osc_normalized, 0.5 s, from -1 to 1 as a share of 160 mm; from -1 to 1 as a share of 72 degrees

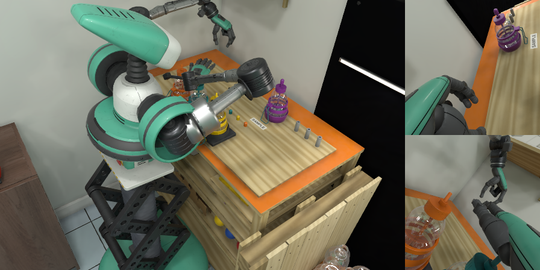R 393 184 1036, 37 31 -88, 67 56 48, 30, tips 55 104 75, 27 143 97, 4 153 102, -17 145 98, -40 123 86. L 630 328 1095, 0 0 -100, -64 77 0, 40, tips 15 -19 124, 23 -74 125, 6 -74 125, -10 -40 66, -21 -39 59. Base. Camera -330 -858 1848, 44 61 -66, 82 -57 2

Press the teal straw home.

[-0.001, 0.000, -0.029, -0.001, 0.000, 0.003, 0.38, 0.000, 0.000, 0.000, 0.000, 0.000, 0.000, 0.000, 0.000, 0.000, 0.000, 0.000, 0.000, 0.000, 0.000, 0.000, 0.000, 0.000, 0.000, 0.000, 0.000, 0.000, 0.17, 0.000, 0.000, 0.000, 0.000, 0.000, 0.000, 0.000, 0.000, 0.000, 0.000, 0.000, 0.000, 0.000, 0.000, 0.000, 0.000, 0.000, 0.000]
